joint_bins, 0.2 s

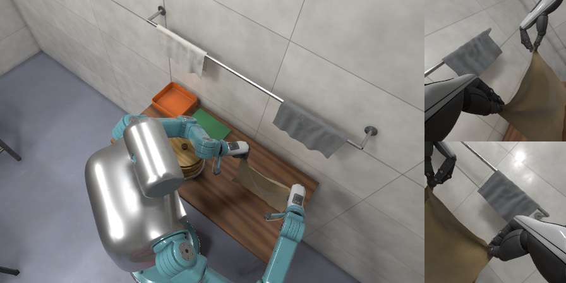R joints 51 51 -39 109 68 -45 1, 558 -172 295, 38 33 -87, 65 57 50, 0, tips 14 42 124, 19 51 126, 5 50 125. L joints 54 13 -55 132 2 -113 54, 449 40 296, 37 -3 -93, -92 8 -37, 0, tips 13 -45 125, 24 -49 125, 4 -49 126. Torso joints 365. Base. Camera 45 -384 1372, 25 43 -87, 91 -41 6

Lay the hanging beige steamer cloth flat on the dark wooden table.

127 124 126 123 126 131 124 0 128 128 128 128 128 128 128 128 128 123 133 127 126 127 136 129 0 128 128 128 128 128 128 128 128 128 128 128 128 128
